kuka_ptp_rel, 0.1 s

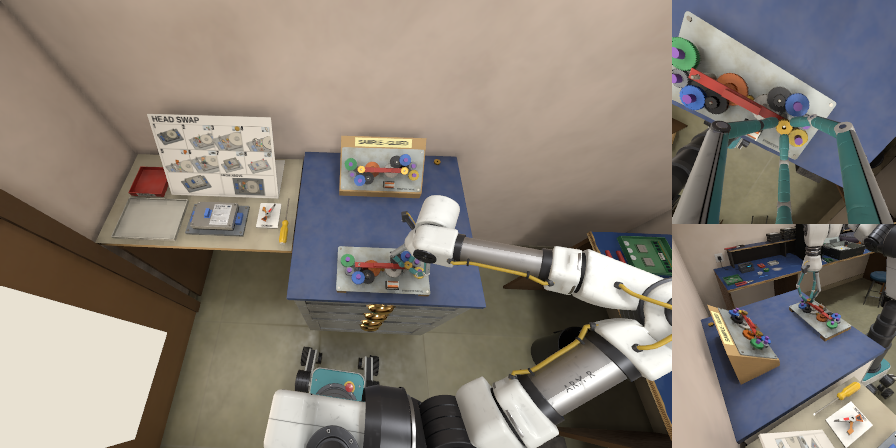R joints 142 46 -129 134 112 -69 158, 445 -173 74, 0 0 -100, 9 -100 0, 20, tips 0 -16 199, 14 9 199, -14 8 199. Torso joints 296. Base. Camera 111 1 907, 47 7 -88, 13 -99 0

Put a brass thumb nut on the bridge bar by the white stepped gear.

PTP_REL {A1 -0.15, A2 -0.10, A3 -0.03, A4 -0.14, A5 0.15, A6 0.00, A7 0.03}
GRIP(4.9)
SET_thumb({thumb_x 0.0, thumb_y 2.9, thumb_z -1.1})
SET_index({index_x -2.9, index_y -2.1, index_z -1.0})
SET_middle({middle_x 4.1, middle_y -2.0, middle_z -1.0})
